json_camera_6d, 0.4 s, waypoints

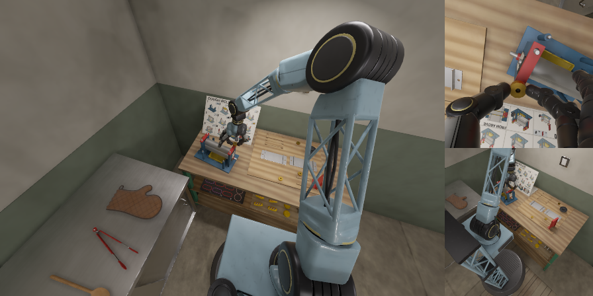R 79 -32 940, -1 62 79, -99 -10 7, 22, tips 0 -25 176, 30 94 177, 0 20 177, -30 95 176. Base. Head 17 52. Camera 1775, 1 -62 -79
{"arm": {"position": [0.079, -0.032, 0.940], "rotation": [-0.122, 0.781, -0.613, -0.992, -0.103, 0.067], "gripper": 0.022, "thumb": [0.000, -0.025, 0.176], "index": [0.030, 0.094, 0.177], "middle": [0.000, 0.020, 0.177], "ring": [-0.030, 0.095, 0.176]}, "base": [0.000, 0.000, 0.000], "head": [0.289, 0.901]}

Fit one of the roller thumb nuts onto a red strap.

{"arm": {"position": [0.081, -0.029, 0.941], "rotation": [-0.814, 0.450, -0.366, -0.580, -0.649, 0.493], "gripper": 0.008, "thumb": [0.000, -0.014, 0.173], "index": [0.030, 0.094, 0.176], "middle": [0.000, 0.008, 0.173], "ring": [-0.030, 0.095, 0.176]}, "base": [0.000, 0.000, 0.000], "head": [0.287, 0.901]}
